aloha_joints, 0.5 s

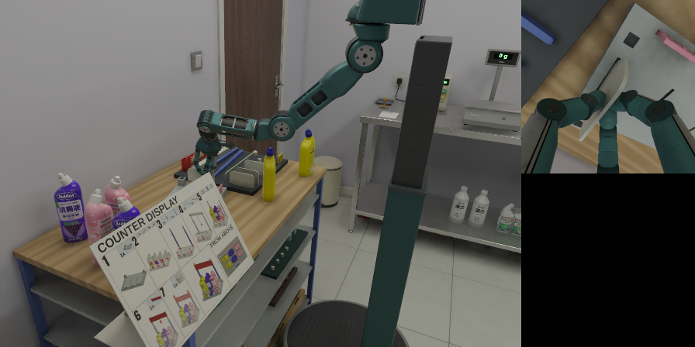R joints -16 38 59 -40 -88 -86, 622 77 96, 18 4 -98, -24 97 0, 0, tips 0 -11 153, 6 3 151, -6 4 152. Torso joints 788. Base. Camera -140 1268 718, 37 -84 -41, -91 -41 2
[-0.273, 0.665, 1.027, -0.705, -1.544, -1.505, 0.00, 0.000, -0.011, 0.153, 0.006, 0.003, 0.151, -0.006, 0.004, 0.152, 0.788, 0.000, 0.000, 0.000]

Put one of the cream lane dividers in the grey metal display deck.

[-0.287, 0.631, 1.061, -0.738, -1.529, -1.461, 0.10, 0.000, 0.015, 0.137, -0.011, -0.016, 0.134, 0.007, -0.015, 0.139, 0.788, 0.000, 0.000, 0.000]
